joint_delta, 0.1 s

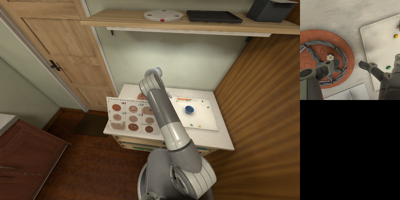R joints -35 62 -36 71 9 72 92, 702 146 923, -6 -13 -99, -39 -91 14, 52, tips 0 -41 167, 30 125 156, 0 34 164, -30 125 157. Torso joints 838. Base. Camera 16 165 1702, 63 6 -77, 10 -100 0

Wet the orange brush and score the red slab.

R536469533542486434361486t500508491i500501500m500491496r500500501
